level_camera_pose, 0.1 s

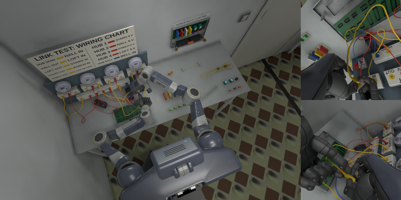R -116 1236 534, 15 99 7, -94 17 -28, 0, tips 20 35 106, 20 55 108, 7 45 63, -10 43 56, -22 42 51. L -106 1225 503, -33 3 94, -25 -97 -6, 11, tips 15 -29 124, 16 -67 125, 6 -44 74, -10 -40 66, -21 -39 59. Base. Camera 1474, -3 93 36, 100 3 0
R471809384515599507406517472000t500500500i500500500m500500500r500500500l500500500 L474806376467503594475403494011t500500500i500500500m500500500r500500500l500500500 B500500500

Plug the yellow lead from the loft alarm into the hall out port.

Rt502512495i502487492m500499501 L474806376467503594475403494006t500496500i500504500
